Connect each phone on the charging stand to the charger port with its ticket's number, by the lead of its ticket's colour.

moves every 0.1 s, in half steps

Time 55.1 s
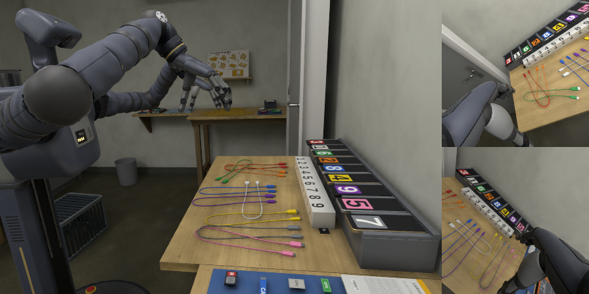C517 R489525430500600500600500501096t515488623i521606624m504606625r487607622l472604602e437509361 L482542546500600500400500499096t515512623i521394624m504394625r487393622l472396602e412537597

hold
B502500503
B506500511
B513500523
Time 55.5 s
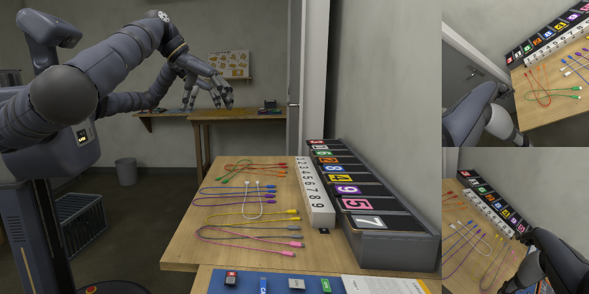C517 R490525432500600500600500502096t515488623i521606624m504606625r487607622l472604602e440509362 L482542547500600500400500498096t515512623i521394624m504394625r487393622l472396602e412537598

L502502504 B519501536
R506502506 B525501546
B530501554
B535502561
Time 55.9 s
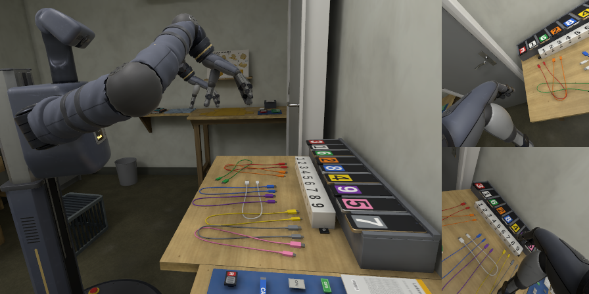C517 R507525454500600500598500517096t515488623i521606624m504606625r487607622l472604602e463509374 L480542567500600500402500482096t515512623i521394624m504394625r487393622l472396602e404537605

L499500502 B538502569
R501500503 B541503573
R500500504 B542503576
B543503577
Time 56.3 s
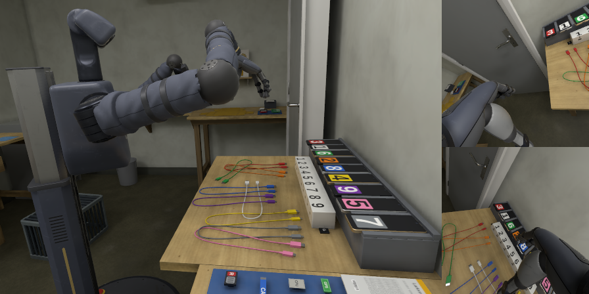C517 R524526491500600500592500539096t515488623i521606624m504606625r487607622l472604602e499509403 L472542594500600500408500460096t515512623i521394624m504394625r487393622l472396602e390537614

B543503576
B542503575
B540503571
B537503565
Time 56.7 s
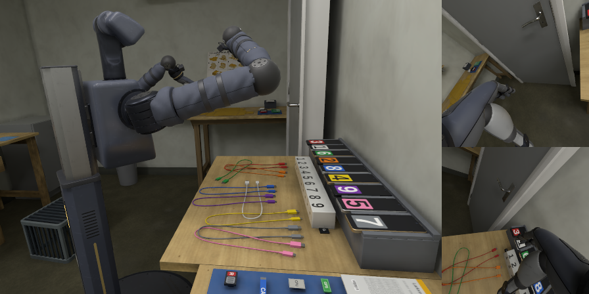C517 R533526530500600500581500559096t515488623i521606624m504606625r487607622l472604602e528509439 L459542619500600500419500441096t515512623i521394624m504394625r487393622l472396602e374537620

B532502557
B527502548
R499498495 B523501539
L500498496 B517501529
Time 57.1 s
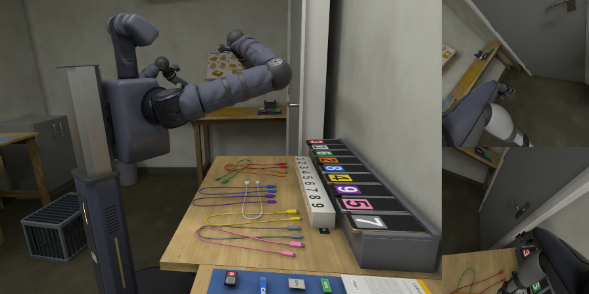C517 R534525555500600500572500570096t515488623i521606624m504606625r487607622l472604602e543509467 L448542633500600499429500430096t515512623i521394624m504394625r487393622l472396602e363537622

R500500496 B510501518
hold
R500496493 L500496496 B501501497
B501501488
